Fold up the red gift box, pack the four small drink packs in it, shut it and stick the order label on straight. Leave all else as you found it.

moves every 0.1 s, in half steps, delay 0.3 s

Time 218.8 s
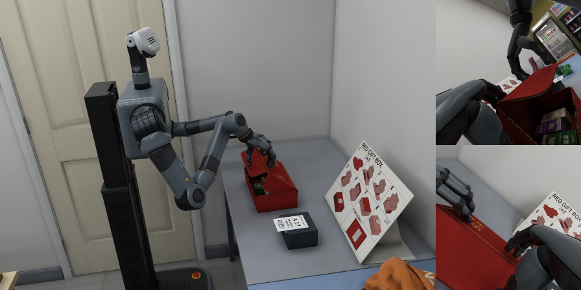C525 R527698619495600498599506512067t516505624i527588625m506589625r484589621e457692552 L531711659534576444453565560069t516497624i528410625m506413625r484417621e418691711

R497526499507500442500i500501500e437496452 L534454535t500505500i501495500m500492500r499492500
R500528500507500442500t500506500i500502500r500495500e445494461 L554460533t500510500i501491500m500487500r498483500
R498534501505500443500t500500499i500501500m500499500r500500499e455494474 L566462529t500508500
R491542500503500453500t501506500i500496500m500497500r500501500 L569460532
R480550500500500480500t501512499i499491500m500494499r500501500 L568458533
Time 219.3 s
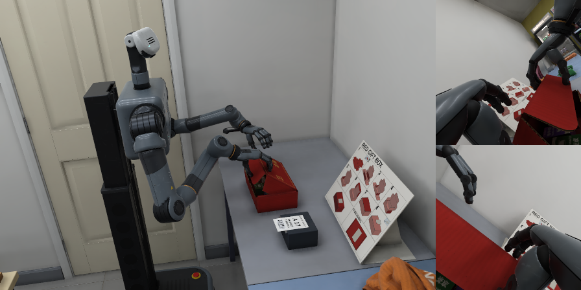C525 R527707618541591505591459510065t517507624i527589625m506588625r484583621e440693538 L534703665534575444453565560072t516498624i528409625m506411625r484415621e421690714

R477550502496502506500t501519498i499487499m500492499r500497500 L559464528t501500500
R477538508497502523500t501512499i499492499m500494499r500497500 L533480516
R475530513499500531500t500502500i500498500m500498500r500499500
R472524515499498531500t500493501i500503501m500503501r500502500
R472526515499496531500t500493501i500500501m500499500r500499500
